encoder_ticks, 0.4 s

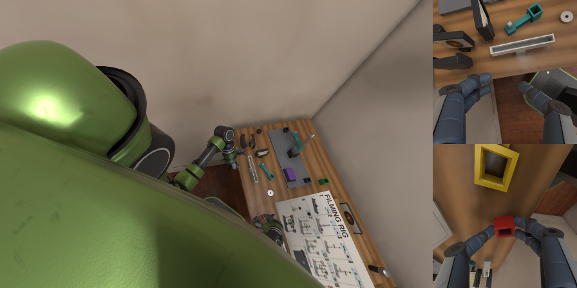R joints -30 -44 107 -49 -32 -77, 230 -153 28, 20 35 -92, -87 49 0, 27, tips 0 -23 144, 12 22 146, -12 22 146. L joints -1 -11 104 35 -109 29, 405 121 112, 32 -27 -91, -84 -52 -15, 46, tips 0 32 145, 12 -30 146, -12 -30 146. Torso joints 757. Base. Camera 81 36 962, 35 26 -90, 58 -81 0
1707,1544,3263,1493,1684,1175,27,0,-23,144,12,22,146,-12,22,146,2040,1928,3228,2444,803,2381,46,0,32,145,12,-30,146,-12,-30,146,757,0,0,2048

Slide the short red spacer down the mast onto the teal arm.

1829,1532,3397,1703,1662,873,12,0,-7,139,12,7,141,-12,8,141,2041,1929,3228,2444,802,2380,45,0,32,145,12,-30,146,-12,-30,146,757,0,0,2048
